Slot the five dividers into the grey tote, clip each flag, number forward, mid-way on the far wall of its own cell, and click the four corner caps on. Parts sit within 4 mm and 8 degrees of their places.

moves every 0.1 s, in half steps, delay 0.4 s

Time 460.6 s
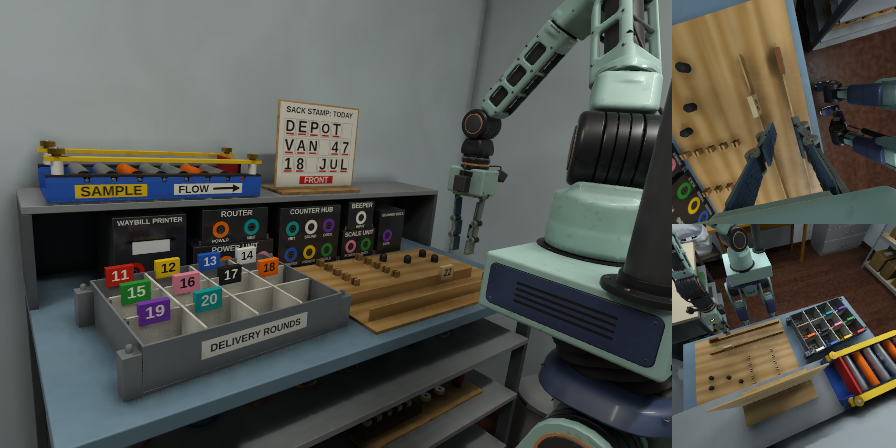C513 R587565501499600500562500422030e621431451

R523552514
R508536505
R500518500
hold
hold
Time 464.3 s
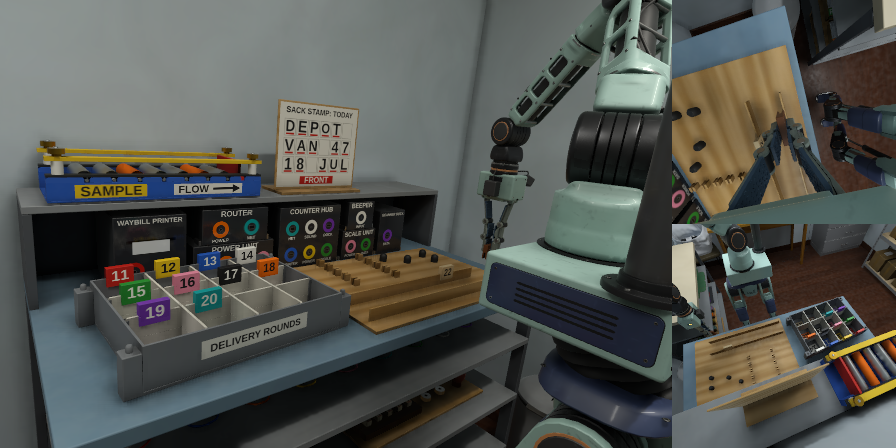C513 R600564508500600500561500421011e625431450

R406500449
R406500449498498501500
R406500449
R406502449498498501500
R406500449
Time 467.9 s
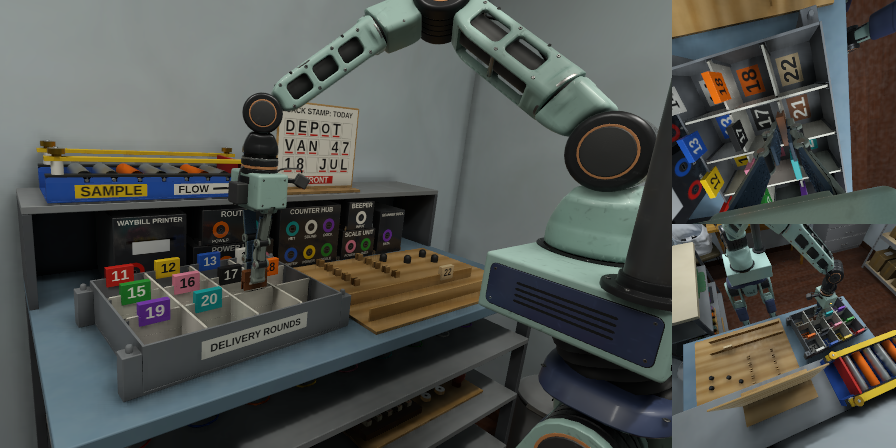C513 R468571435500600499568499426011e540450446

R500530500e491518508
R502532499e489518505
R502530499
R502528499
hold
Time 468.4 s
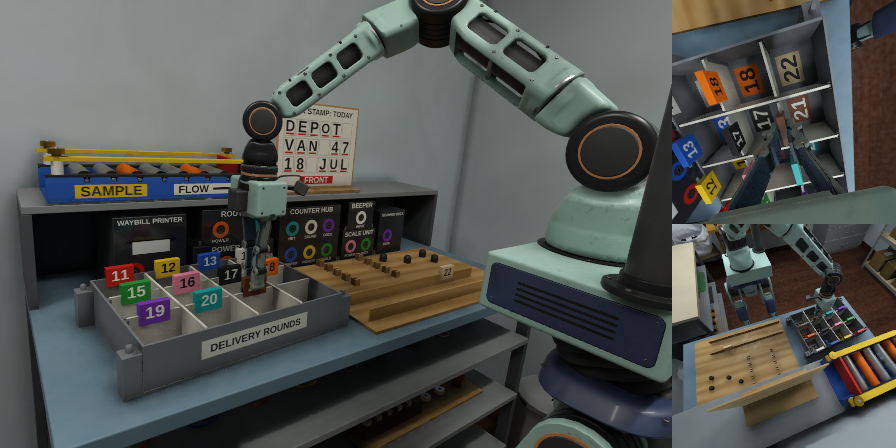C513 R468575435500600499568500426011e538452447

hold
R500514500
R500504500499500498516
R502502499
hold
hold
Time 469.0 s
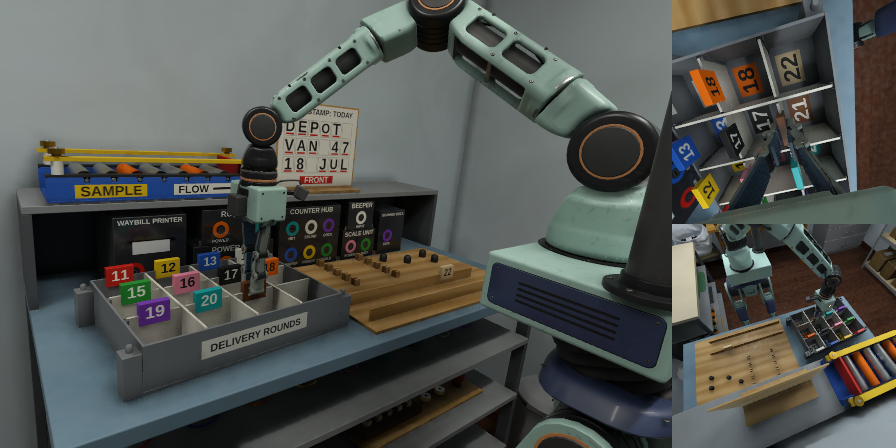C513 R468575435500600500568500426011e538453447

R498500501
hold
hold
hold
R500480500
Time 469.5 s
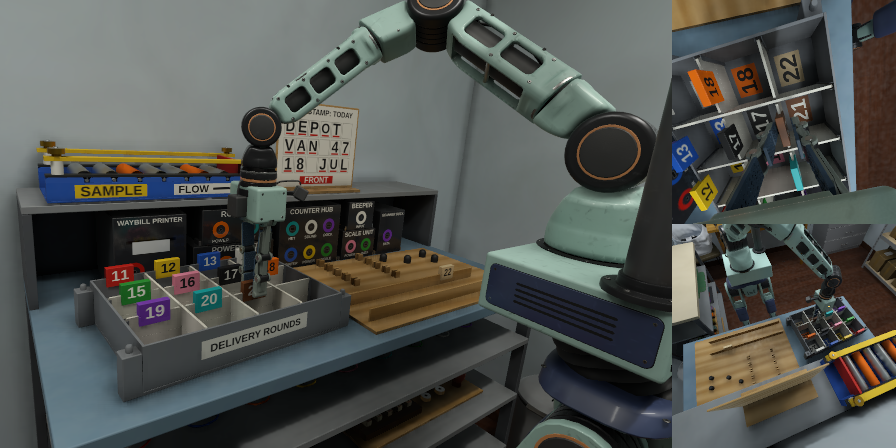C513 R468576435500600499568499426027e538453447

R504460502
R520450513
R540454529500502500500
R563472547
R579492557
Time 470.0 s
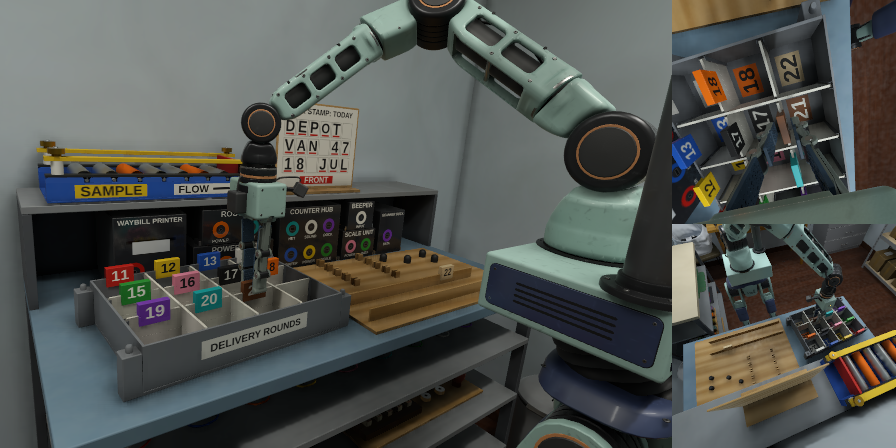C513 R468571435500600499568500426027e540450446

R584500561499502498500
R585500562
R585502562e562480522
R582502562502502499503e561482521
R583500563
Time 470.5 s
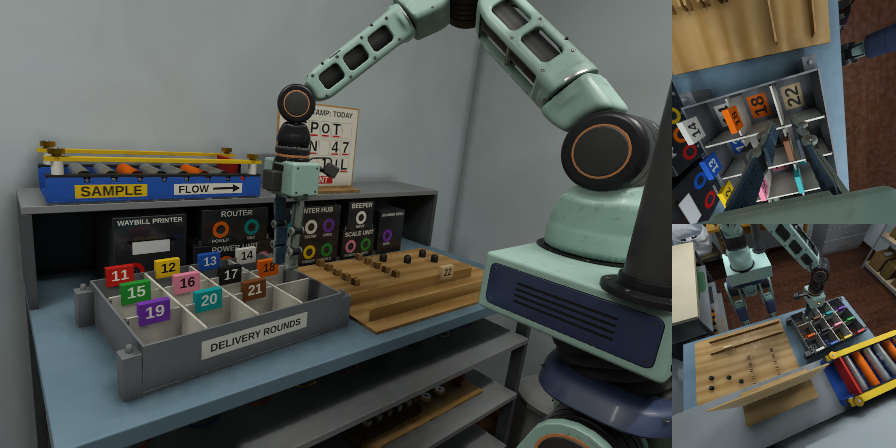C513 R486565448499600499566500425027e555440450

R584500561499502498500
R584500561499502498500
R583500563
R584500561502502499500
R584500561
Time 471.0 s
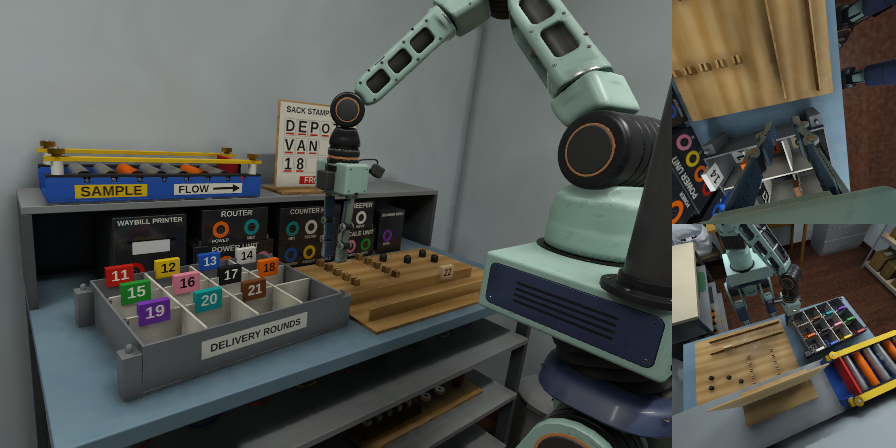C513 R509565465500600499565500424030e573434455

R583500559499502498500
R585502562499502498500
R585502562502502499500
R584500561502502499500
R584498561e555506508
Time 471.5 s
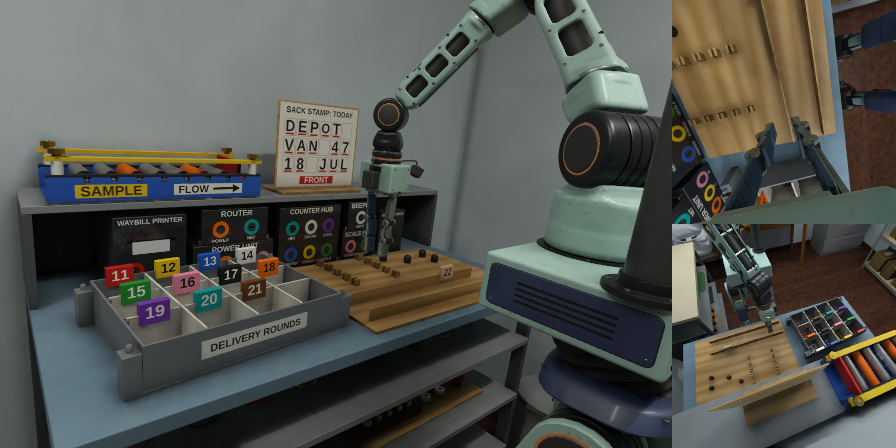C513 R532565482500600499564500423030e589432456

R582500562500502500500e554510511
R583500563e549512509
R584502561501502497500e546514509
R583508559501504497500
R576518556
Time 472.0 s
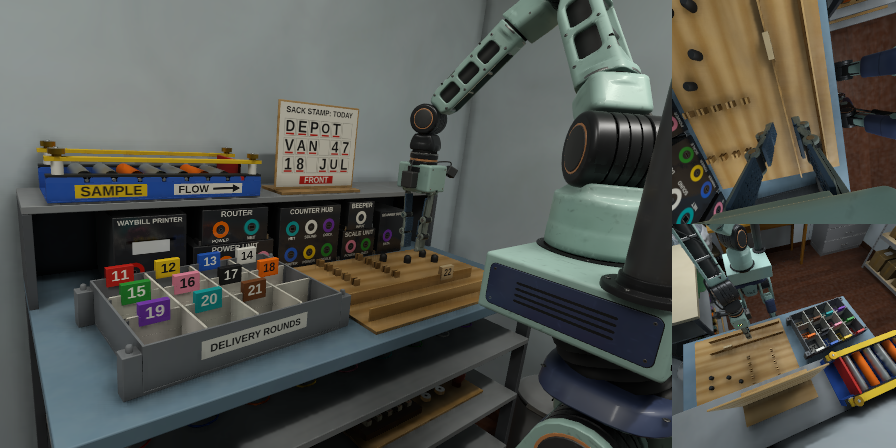C513 R555565499499600499563500422030e604433458

R558536543
R536552527
R516548514
R505534504
R500516500
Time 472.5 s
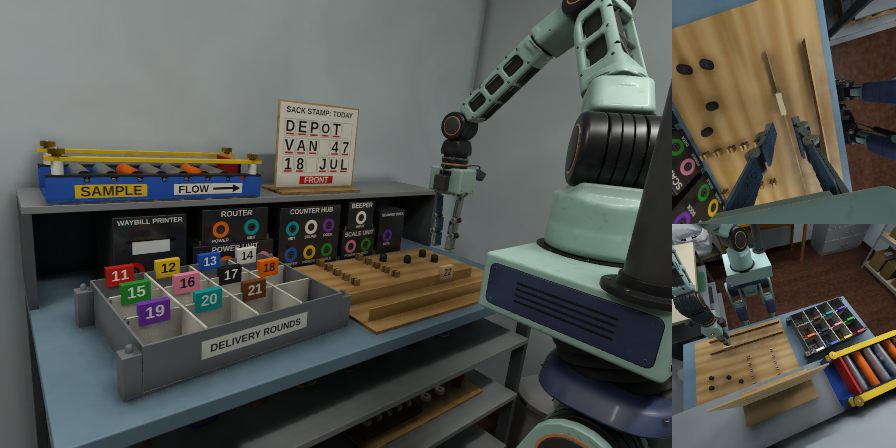C513 R576569514500600499561499421030e615439463

hold
R500500500
hold
hold
R501512502
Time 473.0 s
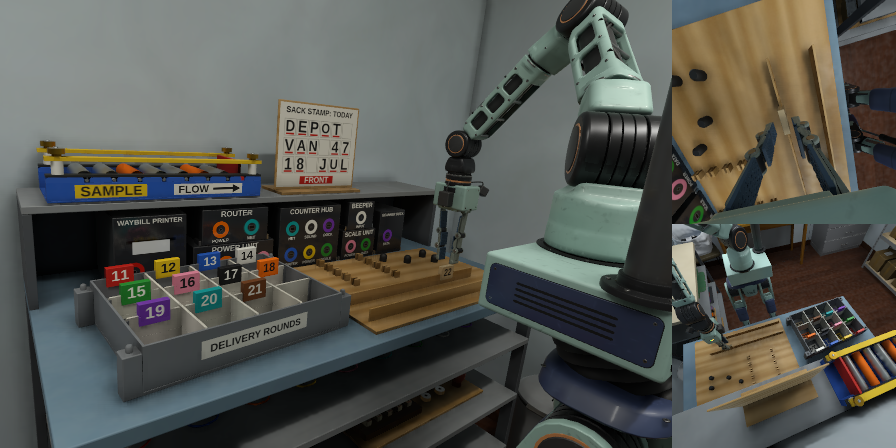C513 R579577516500600499561499421030e615443467

R503524501
R503528501
R500528500501500502497
R500526500
R502520499
R500512500
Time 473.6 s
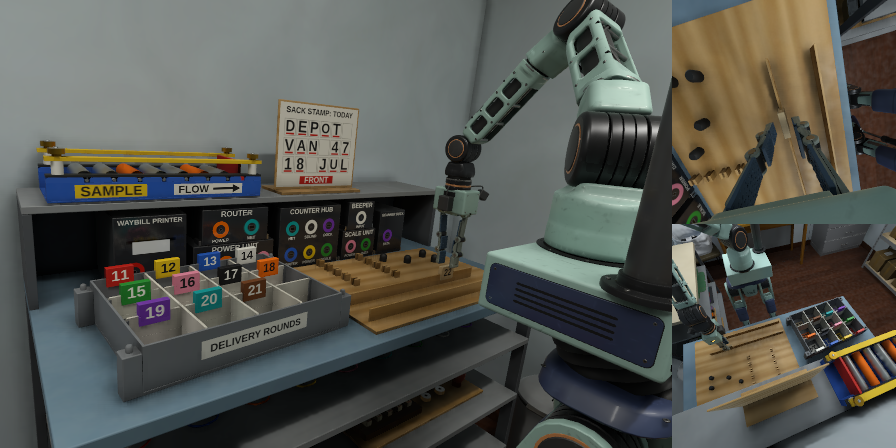C513 R579581516500600499561499421030e615446469

hold
hold
hold
R499498498500500500473
hold
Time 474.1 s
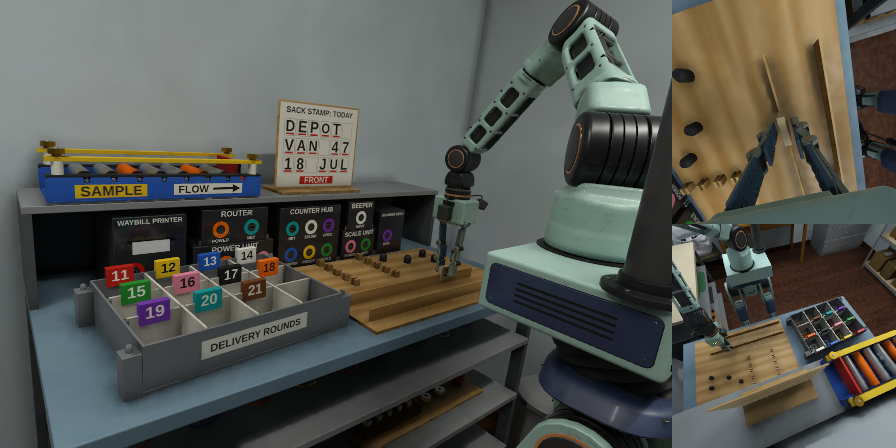C513 R579586516500600500561500421027e614448471

R500500500
hold
hold
hold
hold
hold
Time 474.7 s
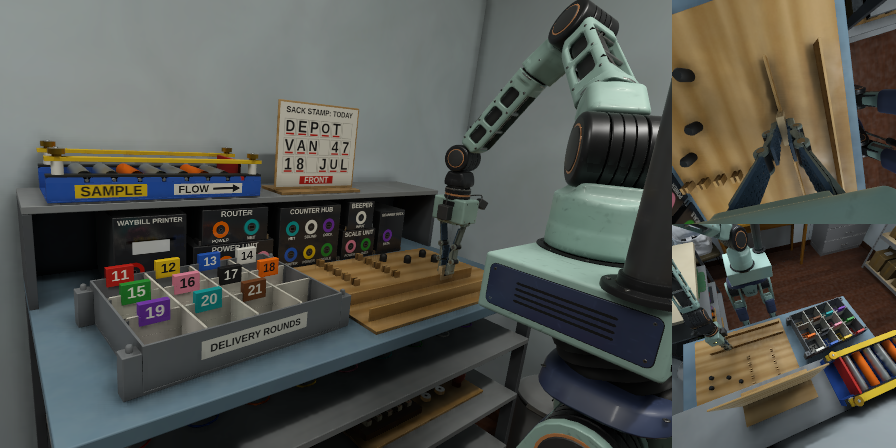C513 R579586516500600500561500421011e614448471

R500482500
R500460500
R499436498
R498422497
R480418487
R458424472
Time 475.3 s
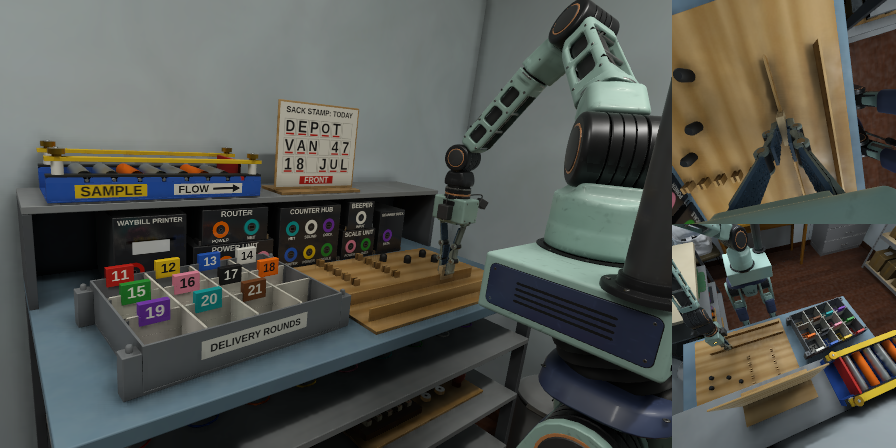C513 R579583516500600500561500421011e615445469

R437450457499498498500
R423478447e464480485
R416496442498498501500
R415500441498496501500
R415500441
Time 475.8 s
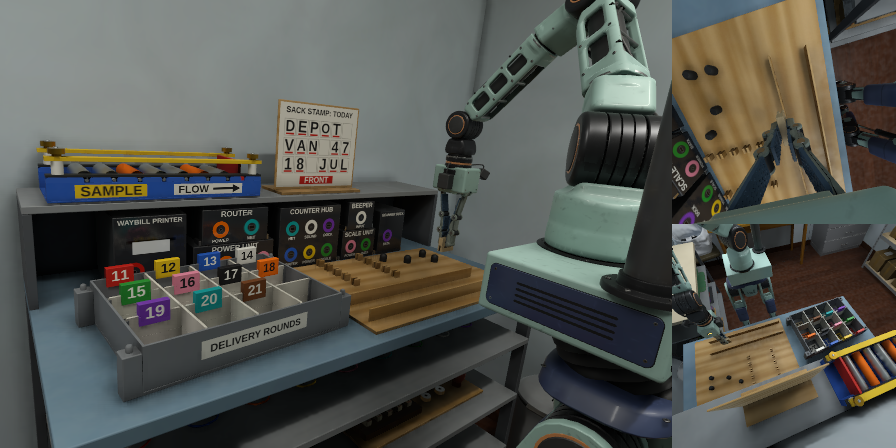C513 R573562511500600501561501421011e612433457

R415500441500498500500
R414500439
R415500441498498501500
R416500442
R416500442499498503500
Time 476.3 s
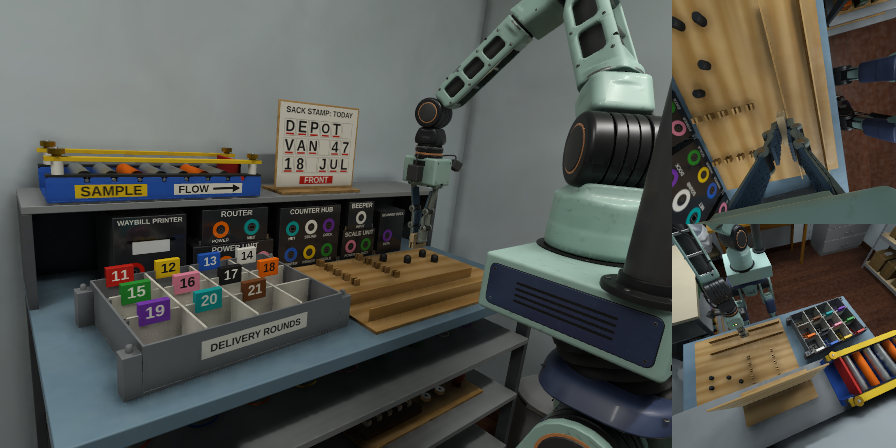C513 R549561495501600500563500423011e599430455

R415500441501496502500
R416500442
R415500441498498501500e447516503
R416500442498498501500e447518503
R415500441e443518496
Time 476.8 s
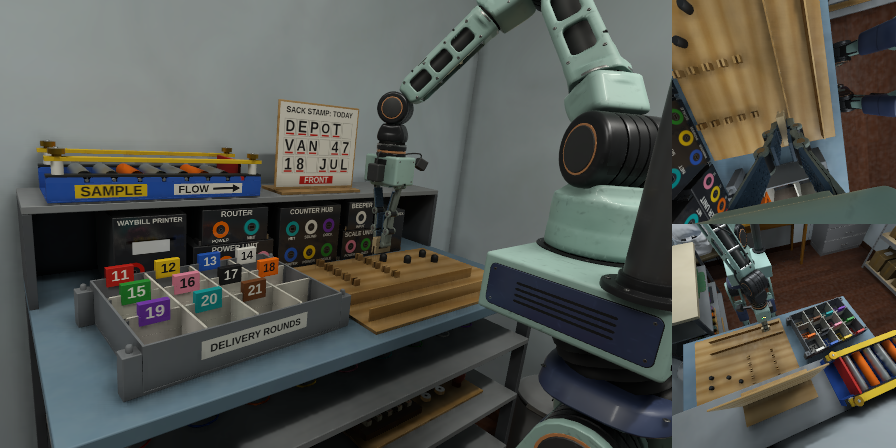C513 R526561479500600500565500424011e584431454

R415500441500498500500
R415500441
R419502443499498503500
R436520455499498503500
R456536471
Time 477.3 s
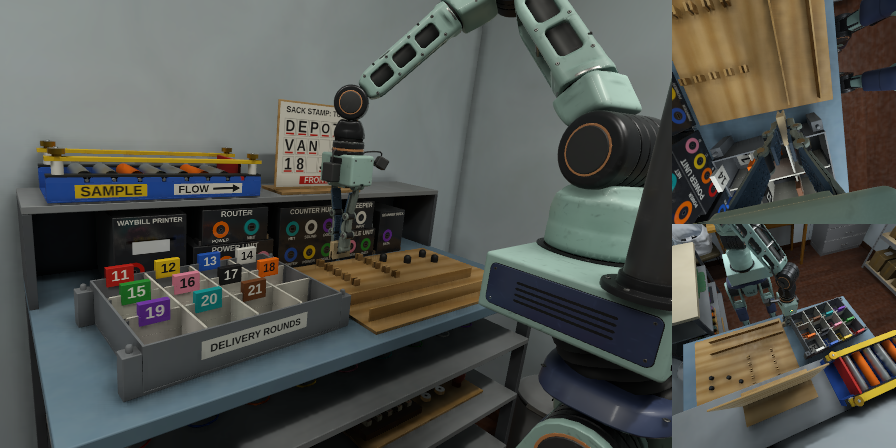C513 R502561462501600500566499425011e567435453

R477538486
R495530496
R502518499
hold
hold
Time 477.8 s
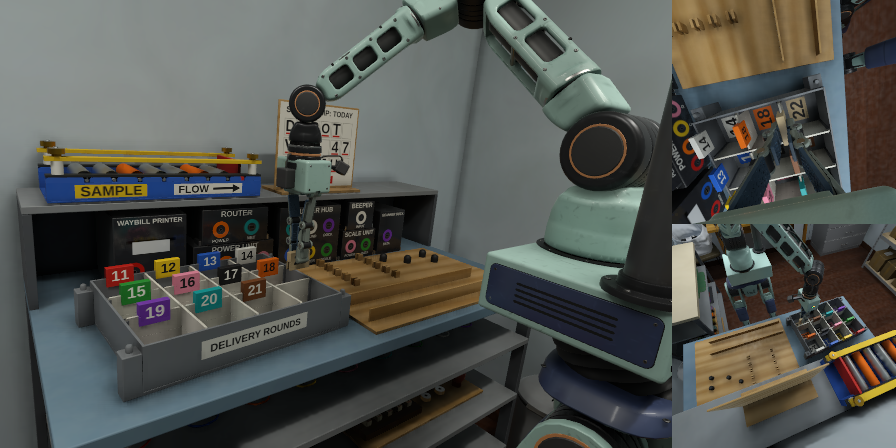C513 R485566450501600499567499426011e554442452

hold
hold
R500504500
R500506500
R498510501
R500514500
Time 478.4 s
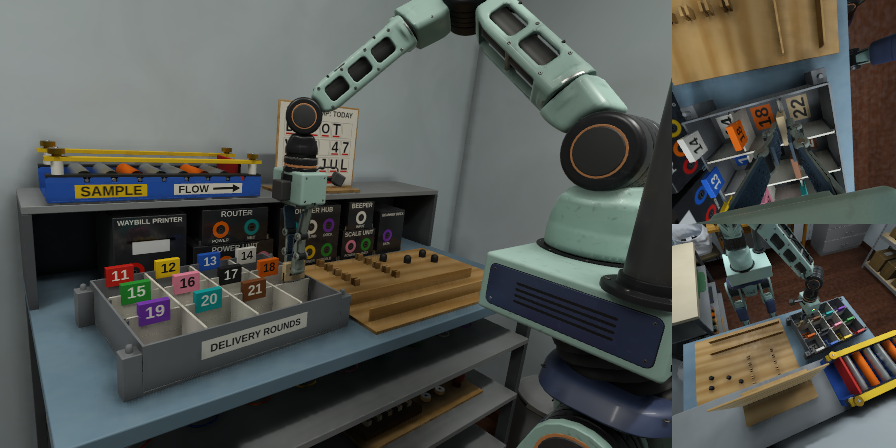C513 R485570450500600499567499426011e553443453

R500516500
R500518500
R500522500
R500528500
R500530500
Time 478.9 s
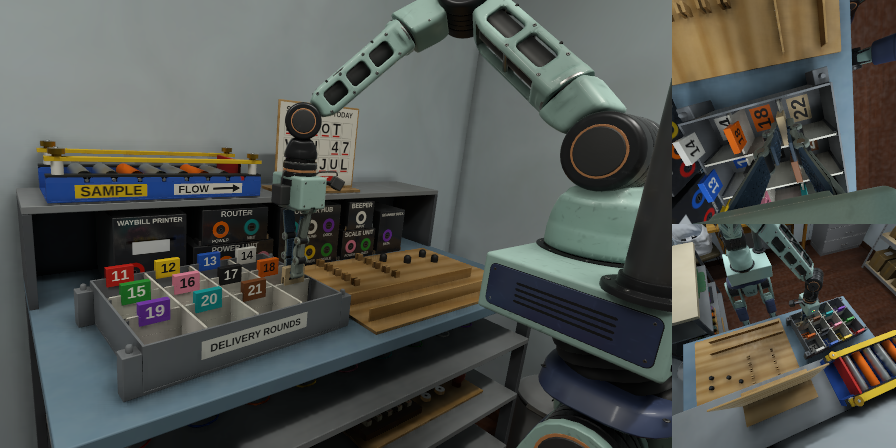C513 R485572450500600499567500426011e552445453

R500530500
R500526500
hold
hold
R500514500
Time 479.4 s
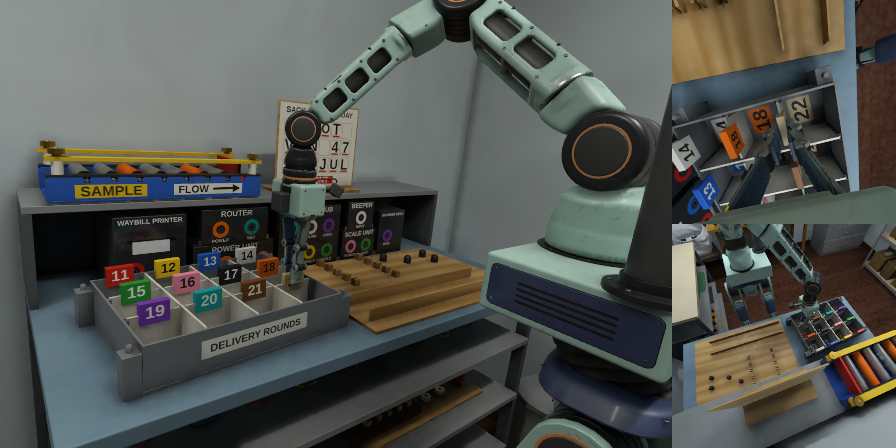C513 R485575450500600500567500426011e550446453

R500504500499498498516
R502502499
R502502499500500500500
hold
hold
hold
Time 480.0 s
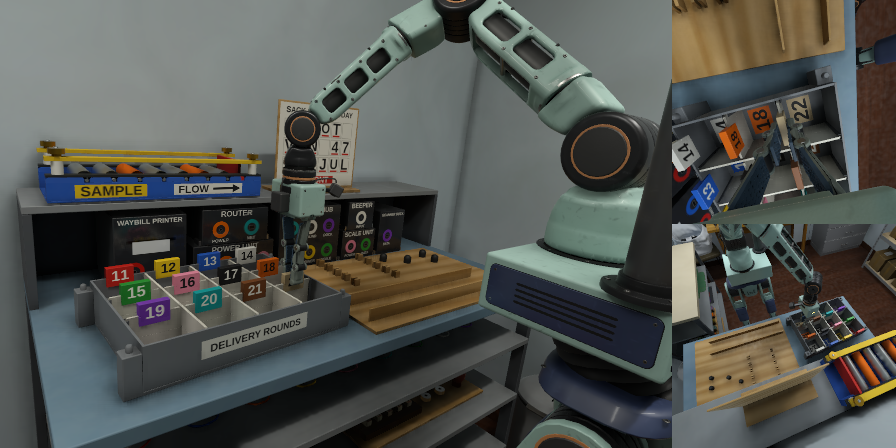C513 R485575450501600499568499427021e550447454

R498478501
R502458503
R517452523
R535458547500500500503e549476514
R550474570500500500503e556484524
R560492583e554492529
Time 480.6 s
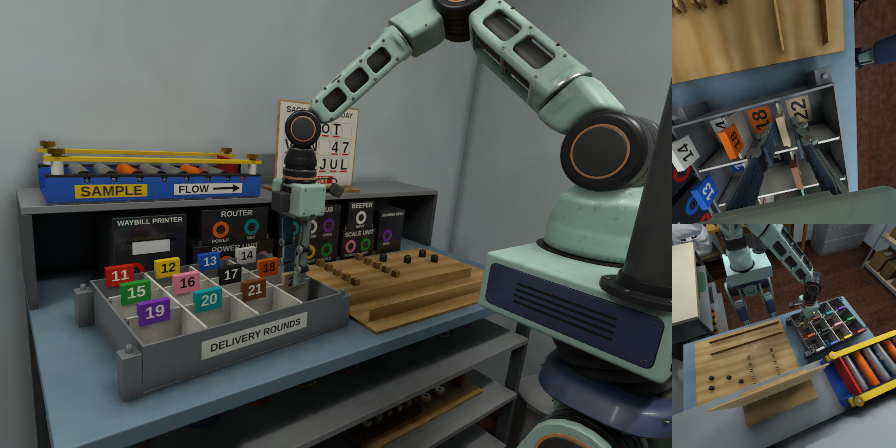C513 R485572450500600499568499426027e552444453

R564502585
R563502588
R563500588
R564500590
R563500588500500500503
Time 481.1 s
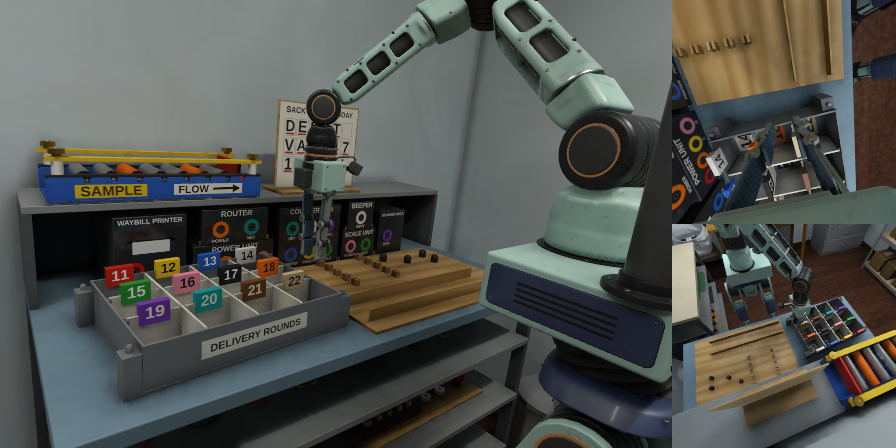C513 R497565467500600499568500426030e567440458

R563500588
R563500588502500499500
R564500585
R563500588e542520525
R564500590e543526527
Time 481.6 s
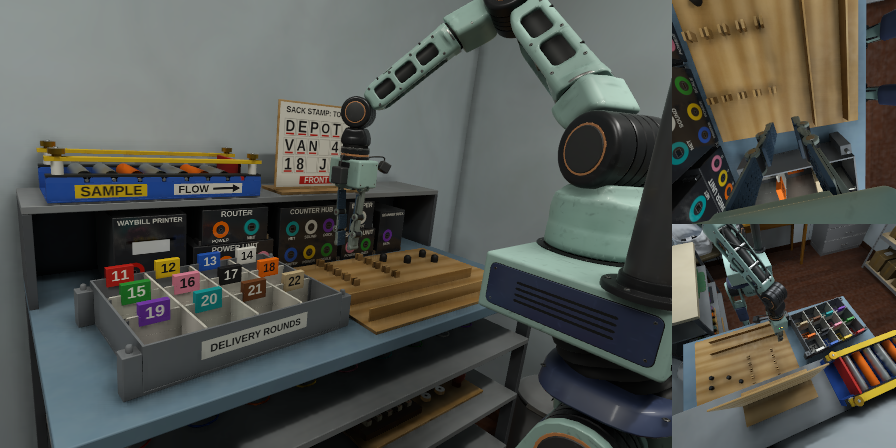C513 R514565491499600499568500426033e581441465

R564500590
R563500588502500499503
R563500588
R564500590502500499503
R564500590
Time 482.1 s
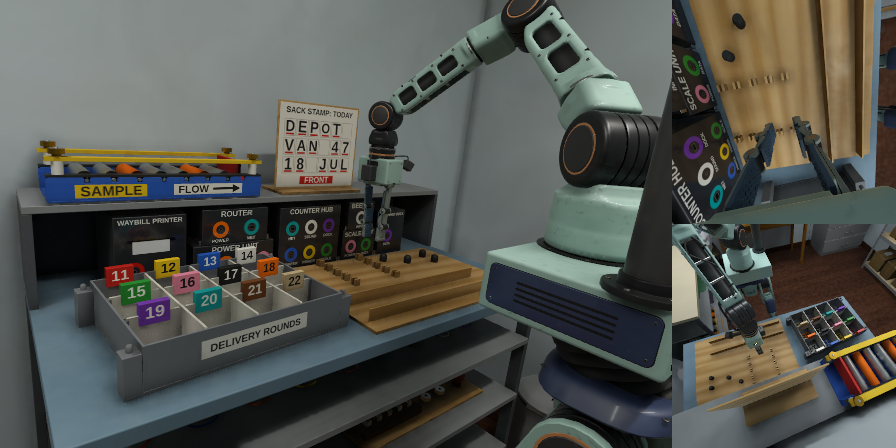C513 R532565516500600499568500426033e592447472

R561504584
R559518581
R555536574
R535556551
R516566525
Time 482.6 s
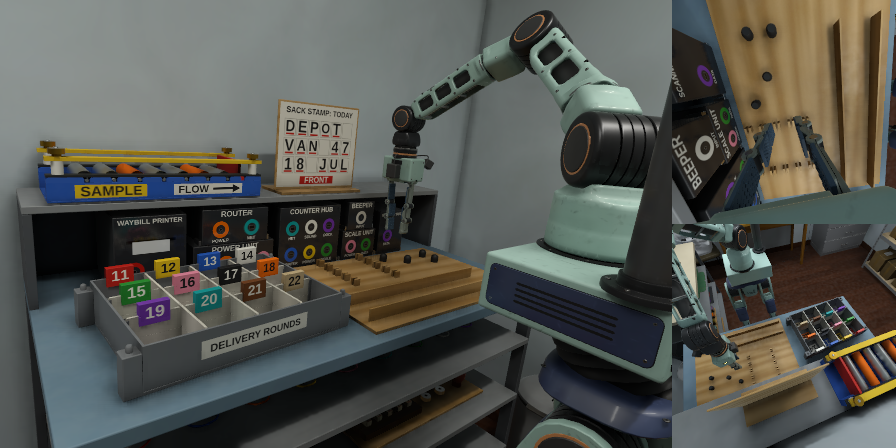C513 R550565540500600499568500427037e599457479

R503556508
R499538503
R500518500e506512506
Re508504502
hold
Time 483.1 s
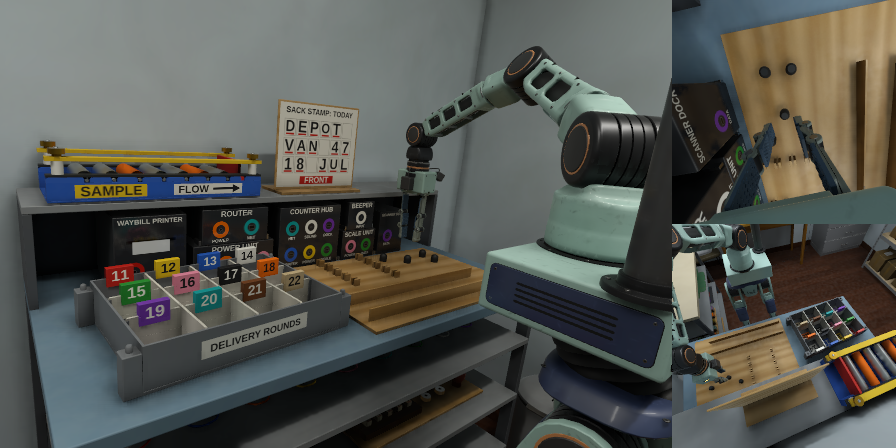C513 R560578554500600499568499426037e600471485

hold
hold
hold
R502514499
R503528498
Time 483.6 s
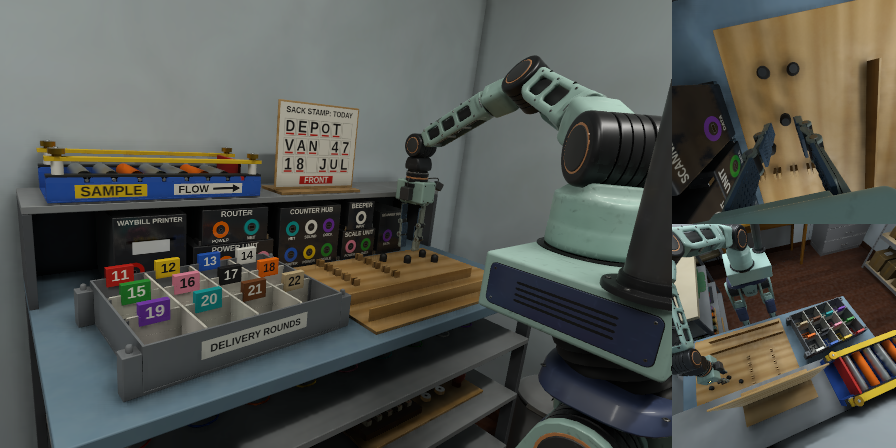C513 R560581554500600500568500426037e601472486

R503534498
R502532499
R500528500
R500524500
R500514500
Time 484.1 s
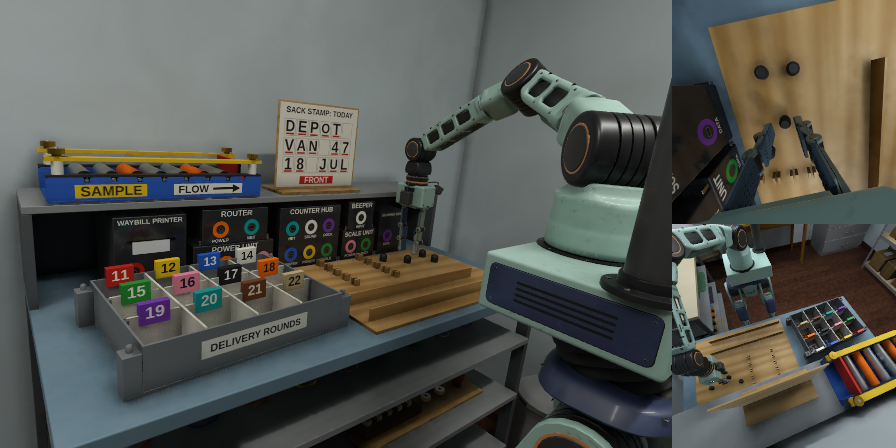C513 R561586554500600500568500426037e601475487

hold
hold
hold
R500500500500500500464
hold
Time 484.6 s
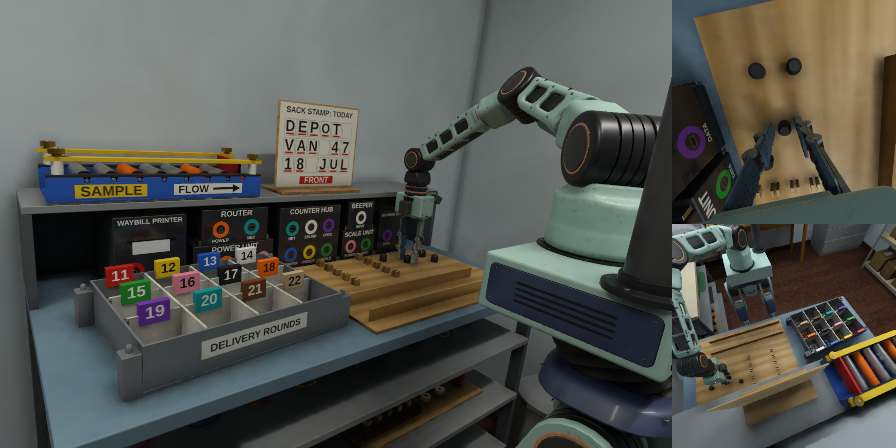C513 R561591554500600500568500426037e600478488

hold
hold
hold
hold
hold
hold
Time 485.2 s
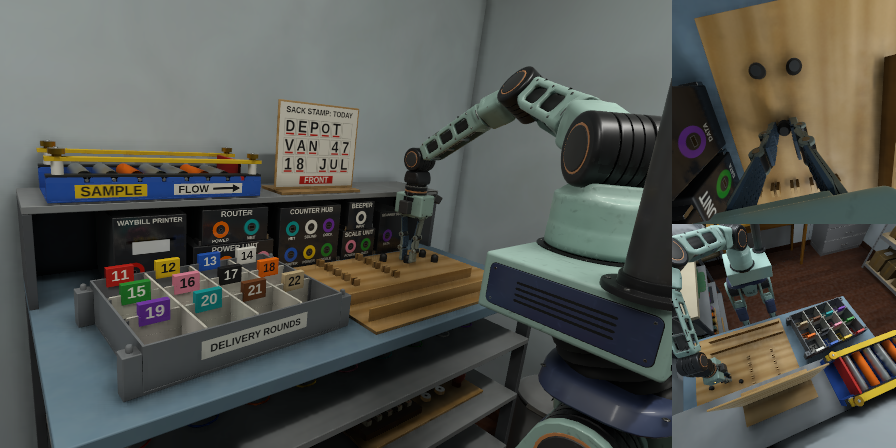C513 R561591554500600500568500426021e600478488

R500480500
R500458500
R500434500
R498420497
R492410484
R486412466
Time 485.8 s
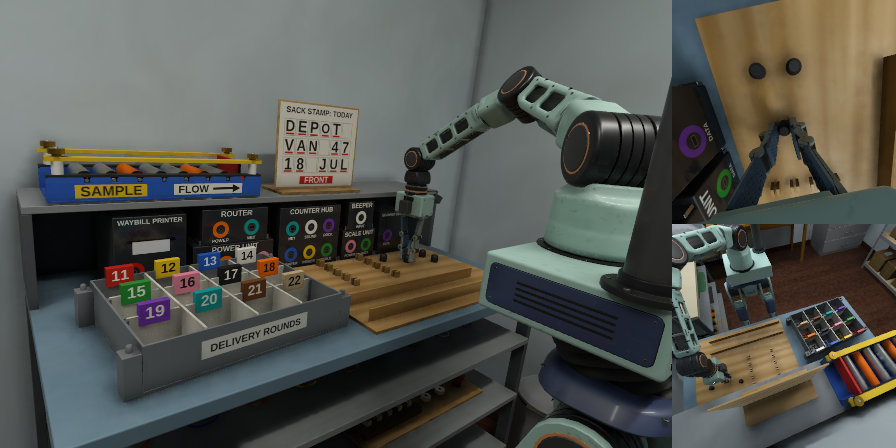C513 R561588554500600500568500426021e601475487

R473438439
R462470418
R457490406e498448468
R456496405
R456500405
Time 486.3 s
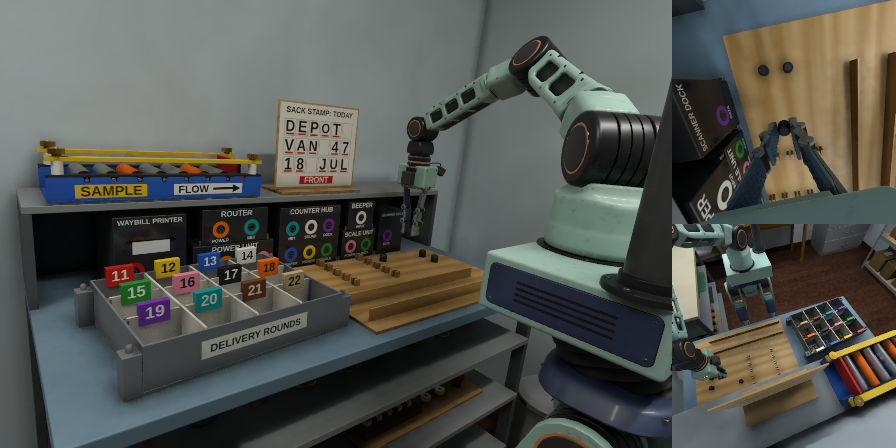C513 R558566549500600501568501427021e602458479

R454502401
R455502403
R456500405
R456500405
R456500405
